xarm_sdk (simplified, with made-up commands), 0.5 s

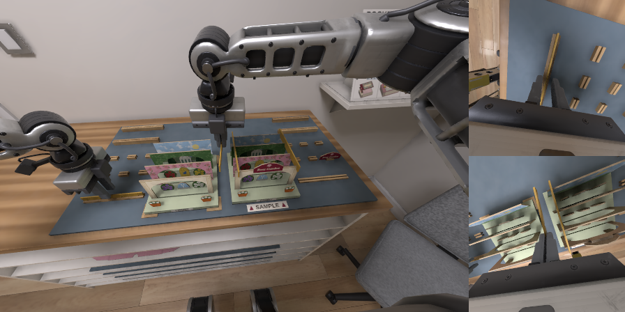R 438 -5 1028, 15 -2 -99, -10 -99 0, 2. L 392 327 913, 0 6 -100, 100 1 0, 18. Base. Head -6 46. Camera 120 -8 1299, 69 -7 -72, -10 -100 0
right.set_servo_cartesian([437.6, -5.3, 1028.3, 179.8, -9.0, -5.8])
right.set_gripper_position(16)
left.set_servo_cartesian([391.7, 327.1, 913.5, 179.9, -3.3, 90.6])
left.set_gripper_position(142)
base.move(0.0, 0.0, 0.0)
head.move(-5.6, 45.9)

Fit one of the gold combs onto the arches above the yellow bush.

right.set_servo_cartesian([443.1, 39.5, 999.1, 179.9, -9.1, 0.4])
right.set_gripper_position(1)
left.set_servo_cartesian([391.6, 327.2, 913.6, 179.9, -3.3, 90.6])
